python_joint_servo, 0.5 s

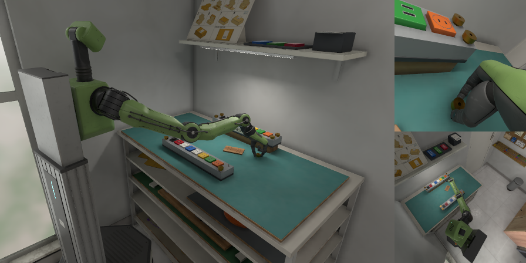R joints 53 33 42 -67 33, 645 -555 847, 0 0 -100, 58 -81 0, 8, tips 15 31 124, 16 64 126, 6 44 69, -10 41 61. Torso joints 631. Base. Camera -475 -1046 1483, 71 58 -40, 64 -77 1
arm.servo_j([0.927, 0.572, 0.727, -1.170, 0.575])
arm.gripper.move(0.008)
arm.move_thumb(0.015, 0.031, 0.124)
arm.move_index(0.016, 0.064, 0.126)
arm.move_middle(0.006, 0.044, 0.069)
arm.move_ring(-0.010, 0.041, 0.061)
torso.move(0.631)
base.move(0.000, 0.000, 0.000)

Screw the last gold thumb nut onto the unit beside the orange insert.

arm.servo_j([0.916, 0.608, 0.791, -1.215, 0.588])
arm.gripper.move(0.000)
arm.move_thumb(0.016, 0.046, 0.120)
arm.move_index(0.018, 0.048, 0.121)
arm.move_middle(0.006, 0.044, 0.064)
arm.move_ring(-0.010, 0.042, 0.057)
